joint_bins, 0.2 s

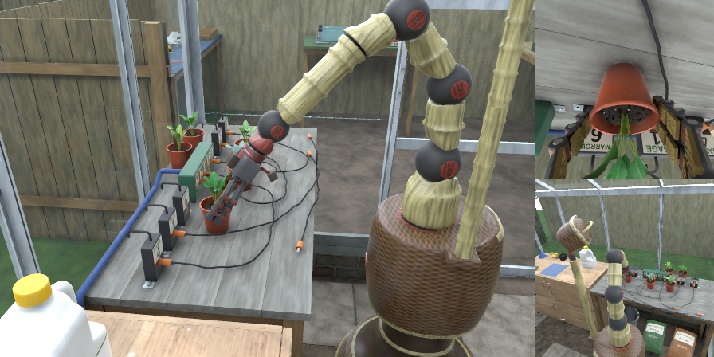R joints -20 3 27 104 -2 9 3, 646 220 67, 56 20 -80, -32 95 1, 82. Torso joints 60. Base. Camera 343 1242 691, 13 -88 -45, -99 -15 0

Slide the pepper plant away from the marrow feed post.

123 123 130 130 108 128 152 157 128 128 128 128
